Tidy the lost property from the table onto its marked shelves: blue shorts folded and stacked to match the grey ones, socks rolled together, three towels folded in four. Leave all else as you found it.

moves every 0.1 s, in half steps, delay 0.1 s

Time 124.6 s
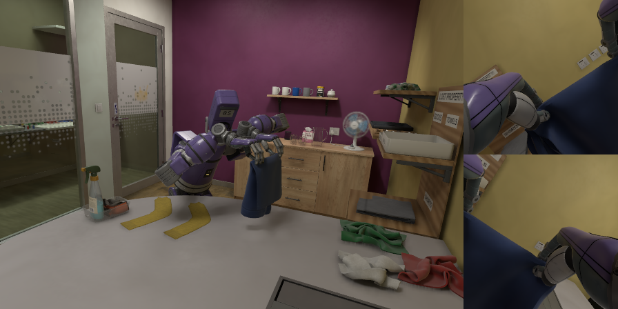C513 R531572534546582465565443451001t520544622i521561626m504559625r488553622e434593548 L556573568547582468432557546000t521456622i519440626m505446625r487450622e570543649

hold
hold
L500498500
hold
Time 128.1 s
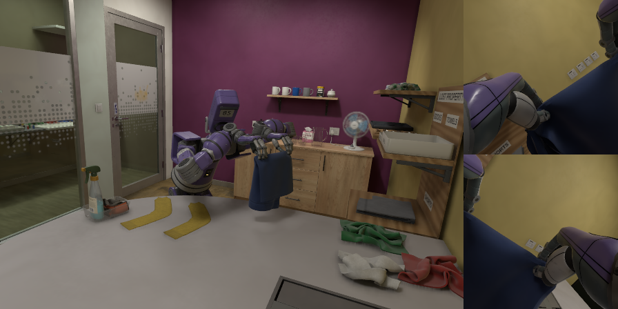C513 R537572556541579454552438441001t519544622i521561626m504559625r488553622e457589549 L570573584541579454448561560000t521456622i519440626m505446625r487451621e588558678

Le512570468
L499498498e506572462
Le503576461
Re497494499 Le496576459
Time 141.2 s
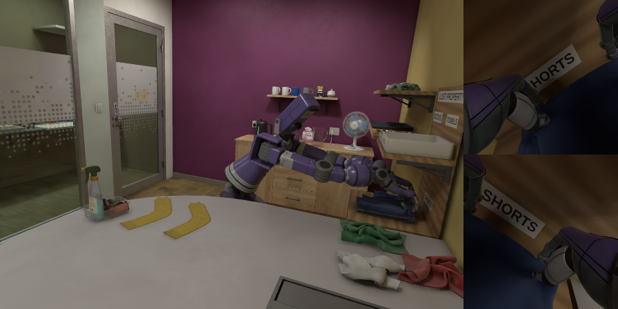C513 R734639582529595486585468458008t517537624i521560626m504560626r488559622e624599602 L753639621529595485415532543008t517464624i522441626m504441625r487441622e666604692

R503500497499500498500t496493500i500501499m500502499r500502500 L504500499499500498500t496506500i498498499m500498500r500498500
R506500498499500496500t497490500i500506500m500505500r500506500 L504500499499500498500t497509500i499493499m500495500r500494500
Ri500503500m500502500r500503500 L504500499499500498500t499506500i501497500m500498500r500497500
R504500499499500498500t498490500i500505501m500505501r500505500 L504498499499500496500t500509500i501495501m500495500r500494500
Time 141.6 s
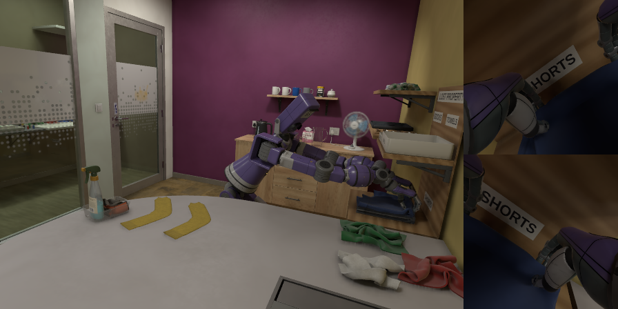C513 R735638582530594485584466458021t514528624i521564625m504564625r488564622e624599602 L754639621530594485416533542021t513472624i520436625m504437625r487436622e666604692

R504500499499500498500m500504500 L506498498r500497500
R504500499t499491500i500505500m500505500r500505500 Lt501508500i500495501m500495500r500495500
R503500497497500497500t500494500 L503500497499500498500t501505500i500497500
R505500496t500492500i500505500m500505500r500505500 L504500499t502507500i500495500m500495500r500495500
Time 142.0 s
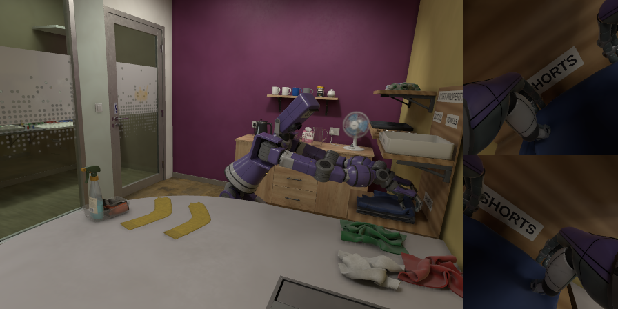C513 R735638582532594485584465458033t513521624i521569625m504569625r487569622e624599603 L755638620531594484416535542033t513479624i521431626m504431625r487431622e666603691

R505502496499500498500t501493500i500504500r500504500 L504500499499500498500
R504500499499500498500t500492500i500504500m500505500r500505500 L506500498497500497500t502507500i500495500m500495500r500495500
R504500499499500496500i500504500m500504500r500504500 L505498496
R504494499498500494500t501494500 L503492497499500496500t502505500i500497500m500497500r500497500
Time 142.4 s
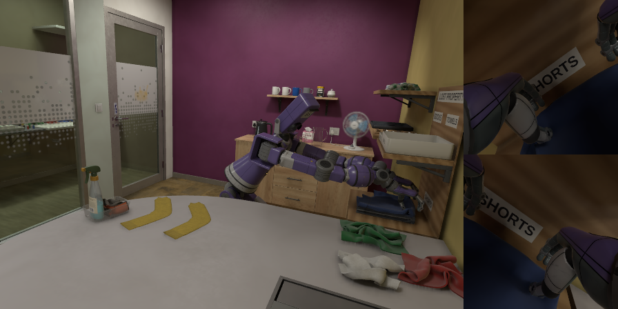C513 R736638581533593483583463459043t514516624i521574625m504574625r487575622e625598604 L756638620533593483417537542043t514484624i521426626m504426626r487426622e666603691

R502486499498500494500i500502500m500502500r500502500 L501484497497500492500i500498500m500498500r500498500
R502480499495500493500 L502480499495498493500
R502478499495500493500i500502500m500502500r500502500 L503478501495500493500t500499501i500498500m500498500r500498500
R502478499497500492500t500503501m500501500 L502478499497500492500t499497501
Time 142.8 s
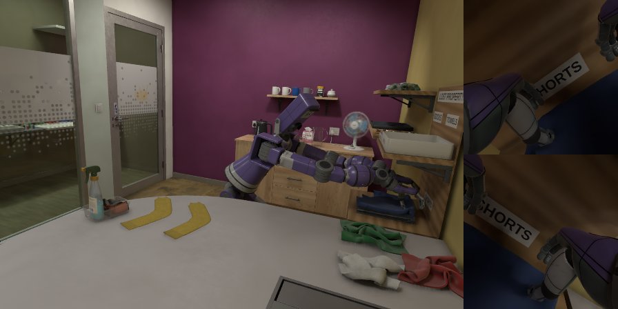C513 R737635581537591481581458460051t515511624i521576625m504577625r487577622e624599602 L756634619537591481419542540049t516488624i521424626m504424626r487423622e666604692

R500478500497500492500i500502500m500502500r500502500 L498480501497500492500i500498500m500498500r500498500
R486472507497500491500e477502459 L483472506497500491500
R467464514495500491500t500501500i500502500m500502500r500502500e462508441 L467466516495500491500t500501500i500497500m500497500r501497500
R455460518494500489500m500502500e458512441 L458460519494500489500m500498500e507532561
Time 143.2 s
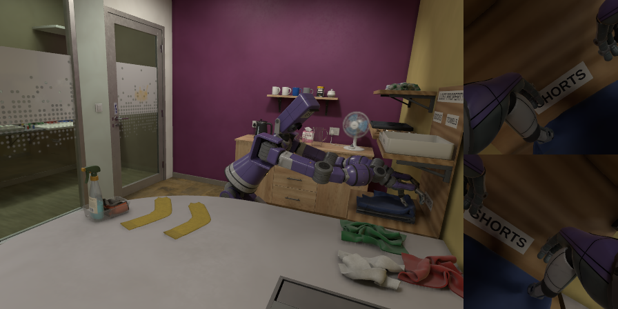C513 R735629582543588479578452461050t515514625i521578625m504579625r487579622e621599597 L754629620543588479422548540049t515485625i521422626m504421626r487421622e667607696

R454462519497500491500t500499500i500502500m500502500r500502500 L456462520495500491500m500498500r500498500
R447474523 L447476523t500501500
R437486526t500498500i500502500m500501500r500502500 L437486526t500502500i500499500m500499500r500499500
R432492528501500502500 L432490528503500501500
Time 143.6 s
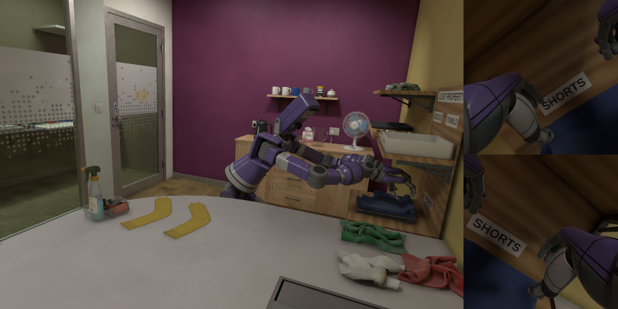C513 R724622586547585477576447462052t515513625i521580625m504581625r487581622e612602586 L744622625547585476424553538052t515487625i521419626m504419626r487419622e668614709

R430492529501500504500m500501500e461504463 L430492529503500503500i500498500m500499500r500498500
R430492529t500499500m500501500 L430492529r500499500
R430492529501500504500t500499500i500501500m500502500r500501500 L430492529501500504500t500501500m500498500r500499500e495514540
R432492530501500504500t500499500 L432492528501500504500r500499500e496508537
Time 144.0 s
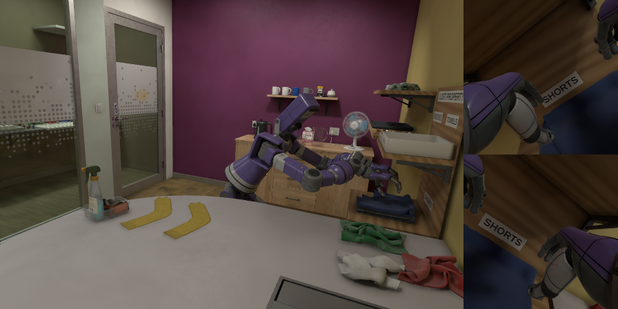C513 R710620593547585477576448461055t515512624i521582625m504582625r487582622e603604578 L729620632547585477424552538055t515488625i521418626m504418626r488417622e666620718

R432490530502500506500m500501500 L432492528502502506500
R435486527505500513500 L435488527507502513500
R441482525509500518500 L441482525510500518500
R445480524510500522500e496474489 L444480522512500521500
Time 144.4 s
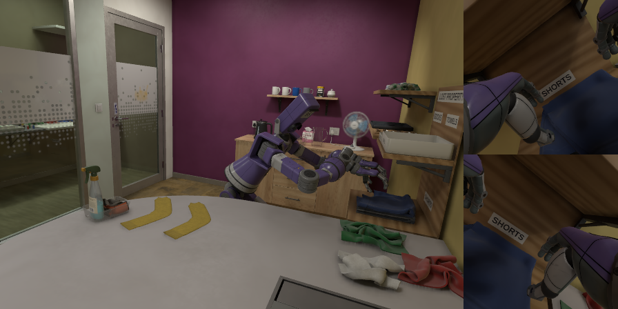C513 R695617599542589479579454460056t515511624i521582625m504583625r487583622e597604574 L715618638542589479421547540057t515489625i521418626m504417626r488417622e665622725

R443480524511500524500e496474489 L444480522512500523500
R442480523511500524500e500474494 L444480522512500523500
R443480524511500524500e501478496 L442478523511500524500
R443480524511500524500e503478497 L442480523511500524500
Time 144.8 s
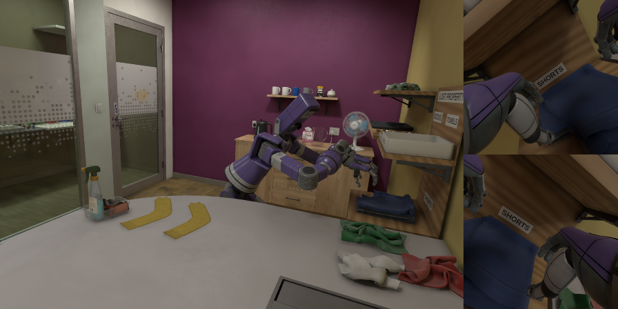C513 R683614604527595486585469457056t515511624i521582625m504583625r487583622e596599572 L702614643527595487415530543057t515489625i521417626m504417626r488417622e667618723

R443480524511500524500e503480497 L443480524512500521500
R445480524510500522500e504480499 L444480522512500521500e516464492
R449480522509498520500e503472497 L448480521512500521500e520452502
R469488515507498514500e501478497 L469488513507502514500e513466502
